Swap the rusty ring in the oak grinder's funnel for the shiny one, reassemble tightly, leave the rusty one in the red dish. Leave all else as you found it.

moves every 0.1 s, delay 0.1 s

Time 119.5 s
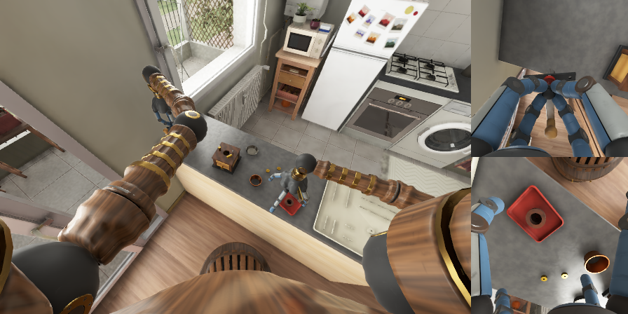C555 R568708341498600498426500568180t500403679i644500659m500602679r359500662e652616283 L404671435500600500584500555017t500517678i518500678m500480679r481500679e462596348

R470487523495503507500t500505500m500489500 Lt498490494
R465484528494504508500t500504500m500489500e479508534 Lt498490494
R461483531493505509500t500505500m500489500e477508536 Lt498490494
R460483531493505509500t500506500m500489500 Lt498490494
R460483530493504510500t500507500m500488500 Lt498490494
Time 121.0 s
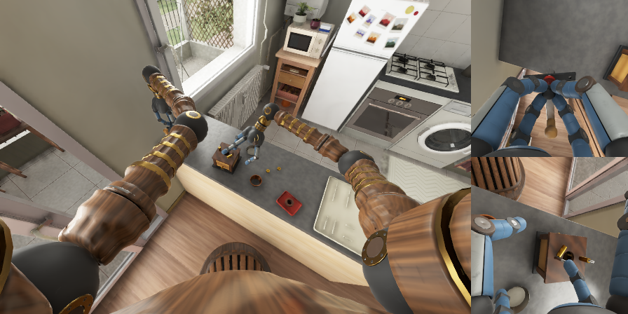C555 R505689390448579467446500584093t500437679i644500660m500550679r359500662e608624329 L404671434500600500584500555017t500517678i517499678m500480679r481500679e463596347

R469502523496505507500t500513500m500487500e462499518 Lt498490495
R478501515498504505500t500513500m500487500e472499513 Lt498490495
R488500508499502503500t500513500m500487500 Lt498490494
Rt500513499m500487499 Lt498490494
Rt500513499m500493499 Lt498490494
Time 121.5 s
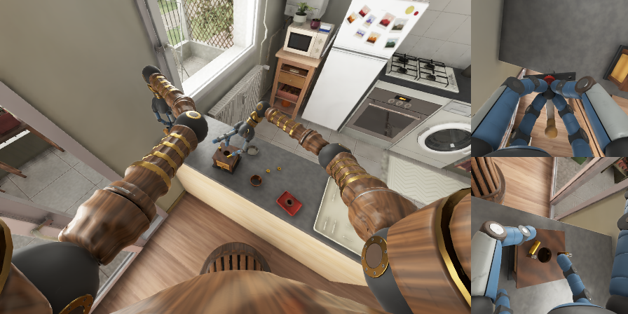C555 R492690399439571464450501587053t500458679i644500660m500531680r359500662e592624336 L404672434500600500584500555017t500517678i517499678m500480679r481500679e463596347

Rt500513500m500494500 Lt498490494
Rt500511500m500497500 Lt498490495
Rt500500499m500497499 Lt498490495
Rt500503498i500500499m500492497r497500497 Lt498490495
Rt500503500i502500498m500499500r495500495 Lt498490494
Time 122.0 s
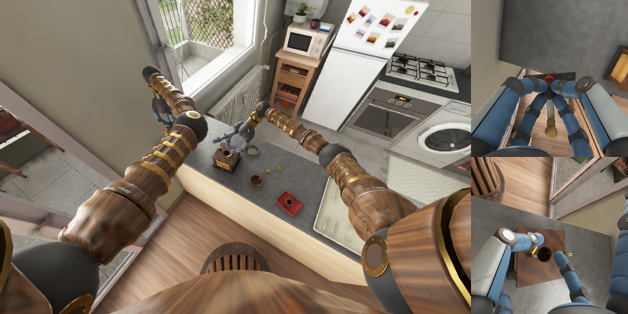C555 R492690400439571465451500587032t500471678i644500660m500523678r359500662e592624336 L404672434500600499584500555017t500517678i517500678m500480679r481500679e463596347

Rt500503501m500501501 Lt498490494
Rt500503501 Lt498490494
R500500499t500501499m500498499 Lt498490495
R500508498500499500500t500502500m500501500 Lt498490495
R499516497500497500500i505500496 Lt498490495
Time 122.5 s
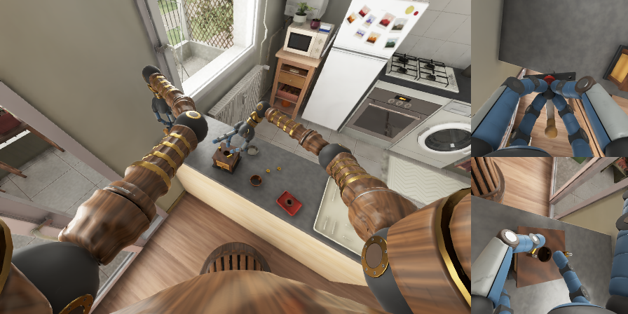C555 R492692400439571465450500587025t500476678i643500661m500521678r360500663e591625337 L404672434500600500584500555017t500517678i517500678m500480679r481500679e463596347

R499520497501496500500 Lt498490494
R500520498501497500500i502500498 Lt498490494
R500519497 Lt498490494i483496491
R500517497 Lt498490494
R500515498 Lt498490495
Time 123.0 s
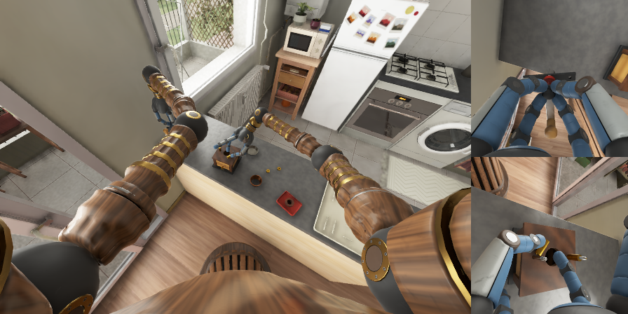C555 R492703399440571462446500584026t500477679i646500658m500523679r360500663e585627336 L404672434500600499584500555017t500517678i518500678m500480679r481500679e463596347

R500512498 Lt498490494
R500507498 Lt498490494
Lt498490494
Lt498490494
Lt498490494
Lt498490495
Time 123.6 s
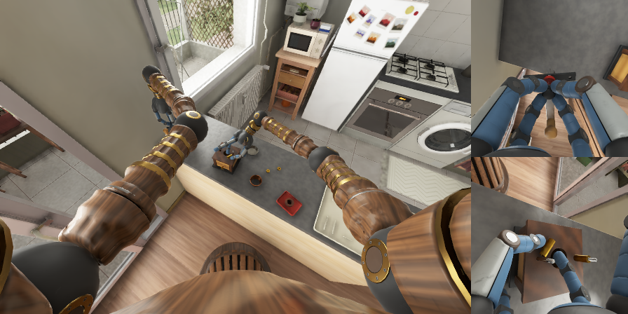C555 R492706399441571462446500584026t500477679i646500658m500523679r360500663e583628336 L404672434500600499584500555017t500517678i518500678m500480679r481500679e463596347

Lt498490495
R501498498e495494506 Lt498490495
Lt498490494
Lt498490494
Lt498490494
Lt498490494
Lt498490494
R500500498 Lt498490495
R500501498 Lt498490495
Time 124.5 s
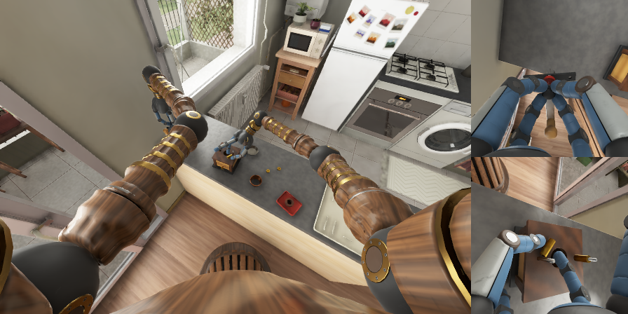C555 R492706399441571462446500584026t500477679i646500658m500523679r360500663e584627337 L404672434500600499584500555017t500517678i518500678m500480679r481500679e463596347

R500502498 Lt498490495
R500502498 Lt498490494
R500502498 Lt498490494
Lt498490494
Lt498490494
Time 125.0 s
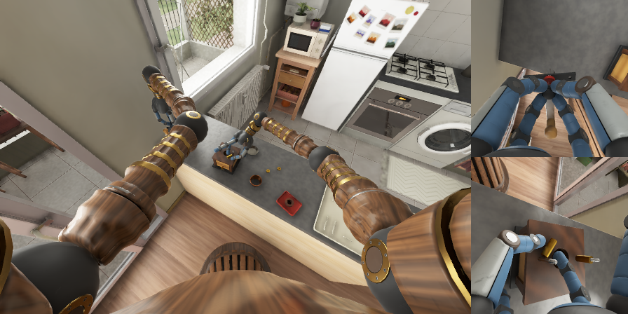C555 R492708399440571462446500584026t500477679i646500658m500523679r360500663e583628336 L404672434500600499584500555017t500517678i518500678m500480679r481500679e463596347

Lt498490495
Lt498490495
Rt500504500m500495500 Lt498490495
Lt498490494
Rt500505500m500495500 Lt498490494
Rt500505500m500495500 Lt498490494
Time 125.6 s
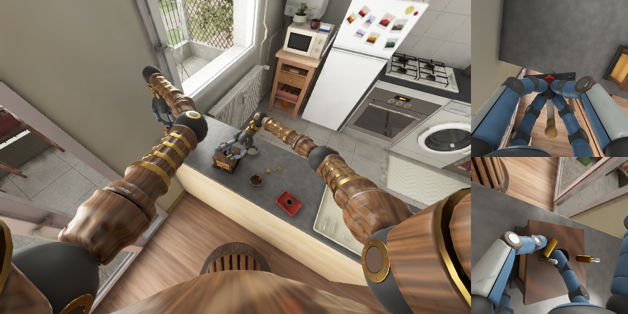C555 R492708399441571462446500584019t500480679i646500658m500519679r360500663e583628337 L404672434500600499584500555017t500517678i518500678m500480679r481500679e463596347

Rt500499500m500495500 Lt498490494
Rt500499500m500495500 Lt498490494
Rm500494500 Lt498490495
Rm499494500 Lt498490495
Rm499494500 Lt498490495
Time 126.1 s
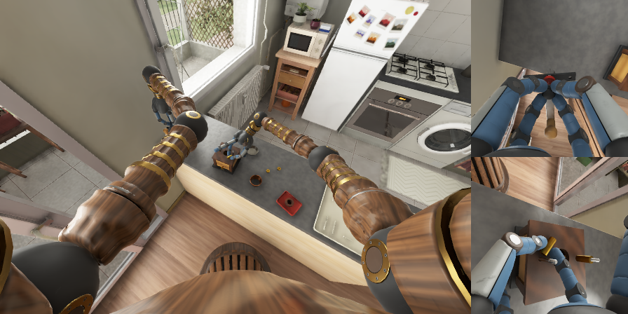C555 R492708399440571462446500584012t500481679i646500658m501512680r360500663e583628337 L404672434500600499584500555017t500517678i518500678m500480679r481500679e463596347

Rt500502499m499497498 Lt498490494m495535474
Rt500505497i497500502m499494495r496500496 Lt498490494
Rt500506497i493500506m499493495r499500499 Lt498490494
Ri492500506r501500501 Lt498490494
Ri492500506r501500501 Lt498490494
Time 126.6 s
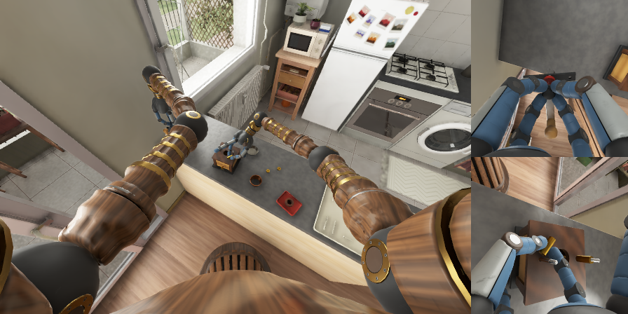C555 R492708399440571462446500584009t500481679i640500662m500509678r362500665e583628337 L404672434500600500584500555017t500517678i518500678m500480679r481500679e463596347

Rt500507497i492500506m500492496r502500501 Lt498490495
Ri492500505m500491495r504500503 Lt498490495
Rt500508496i492500505m500490494r505500503 Lt498490495
R500499499i492500505r508500505 Lt498490494
R500497499i492500505r507500505 Lt498490494
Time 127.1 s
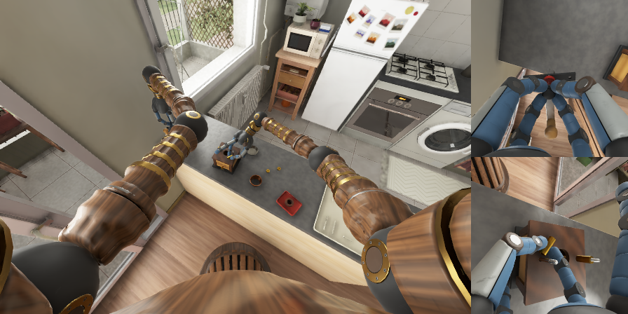C555 R492708399441571462446500584007t500482679i628500670m501509678r369500669e583628337 L404672434500600499584500555017t500517678i518500678m500480679r481500679e463596347

R499495499t500508496i492500504r508500505 Lt498490494
R500494498t500505498i491500504m499495498 Lt498490494i483496490
R500495497t500501499i496500502m499500500r501500500 Lt498490494
R500494497t500499500i501500500m499502501r500500499 Lt498490495
R500495498t500499501i505500498m499499500r499500499 Lt498490495
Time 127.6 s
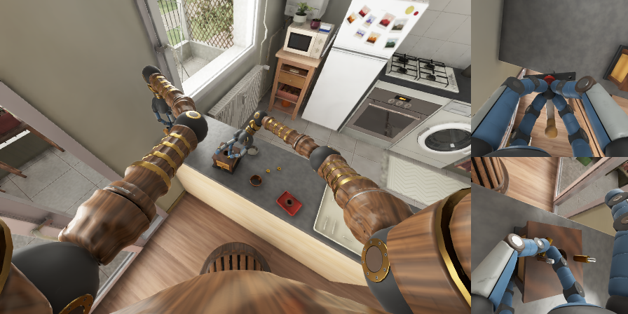C555 R492706398441571463446500584000t500486676i619500675m501505676r375500673e584628336 L404672434500600499584500555017t500517678i517500678m500480679r481500679e463596347

Rt500501500i505500498m500498499 Lt498490494
Rt500501502i525500483m500500502r479500485 Lt498490494
Rt500502502r479500485 Lt498490494
Rm500501502 Lt498490495
R499494498502499497500t500504501 Lt498490495
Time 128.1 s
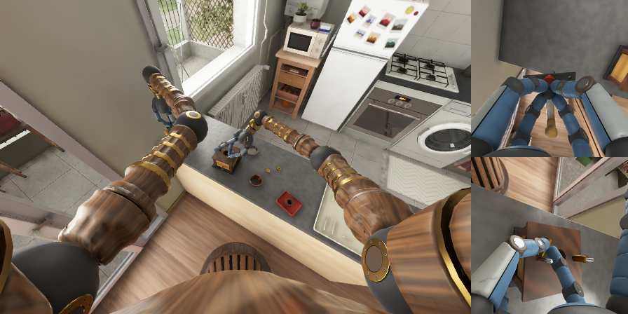C555 R492705399441571462446500584000t500487679i644500659m500506679r356500659e585627336 L404672434500600499584500555017t500517678i517500678m500480679r481500679e463596347

R499487498506498491500t500505500 Lt498490494
R499489498505498492500t500506500 Lt498490494
R500496497502499497500t500503498m500496498 Lt498490494
R500499498t500504497i496500504m500494497r504500503 Lt498490495
Ri494500505r505500505 Lt498490495
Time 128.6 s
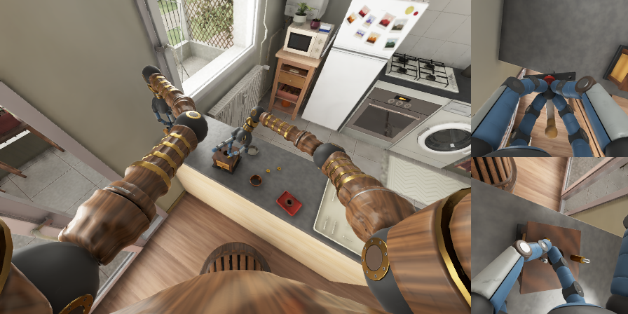C555 R492702399448578466444500583000t500491680i646500658m500507679r354500658e587625338 L404672434500600499584500555017t500517678i517500678m500480679r481500679e463596347

Ri494500505r506500505 Lt498490495
R500495498503499495500t500502499i497500502m500497498r503500503 Lt498490494
R499488497508499489500t500495499i502500498m500506499r499500499 Lt498490494
R498485496510499485500t500489500i506500495m500513500r495500495 Lt498490494
R498487496510498484500t500489500i506500495m500515500r495500495 Lt498490494
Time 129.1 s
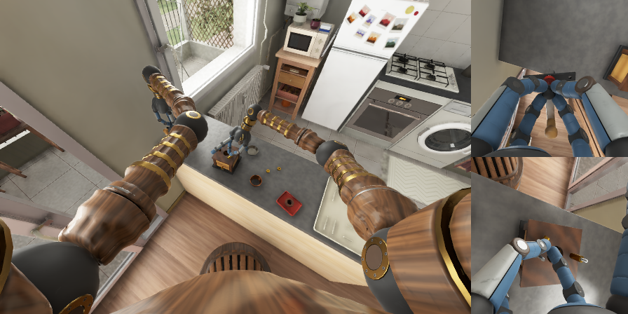C555 R492699398457586471444499583001t500488678i641500662m500508678r359500662e589622338 L404672434500600499584500555017t500517678i517500678m500480679r481500679e463596347

R496489496510498484500r497500497 Lt498490495
R496490496511499484500r494500495 Lt498490495
R496492495511500485500r497500497e490478515 Lt498490495
R496493494510500485500r495500496 L500498498t498490494
R496492494510500484500r497500497 Lt498490494
